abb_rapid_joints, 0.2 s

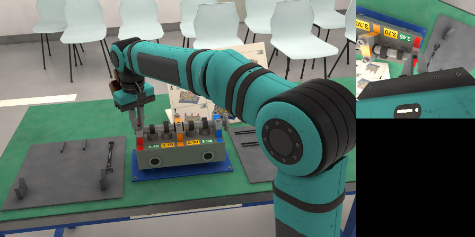R joints -36 3 96 0 80 1, 570 375 960, 0 1 -100, -58 81 1, 12. Camera -269 224 1500, 85 3 -53, 0 -100 -5
MoveAbsJ [-36.2,3.3,96.0,0.3,80.4,0.7], vmax, fine, tool0;
g_MoveTo 12.4;

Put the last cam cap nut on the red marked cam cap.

MoveAbsJ [-36.3,3.2,96.0,0.1,80.7,33.5], vmax, fine, tool0;
g_MoveTo 0.0;
